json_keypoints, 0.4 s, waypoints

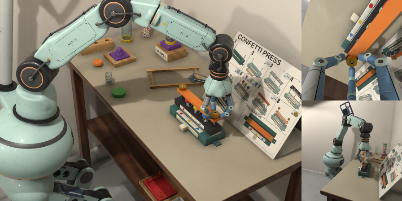R 439 -392 905, 0 0 -100, 100 9 0, 38, tips 0 -27 147, 23 14 147, -23 14 147. Camera -411 -1371 1895, 42 69 -59, 86 -52 0
{"arm": {"points": [439.0, -391.4, 1025.2, 409.9, -394.7, 905.3, 467.3, -389.3, 905.1], "thumb": [0.0, -26.8, 146.7], "index": [22.7, 13.6, 146.8], "middle": [-23.4, 13.8, 146.9]}}

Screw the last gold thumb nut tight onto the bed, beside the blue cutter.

{"arm": {"points": [439.0, -391.5, 1024.9, 423.2, -415.7, 904.9, 454.0, -367.1, 904.9], "thumb": [0.0, -27.0, 146.3], "index": [22.6, 13.6, 146.9], "middle": [-23.3, 13.8, 146.9]}}
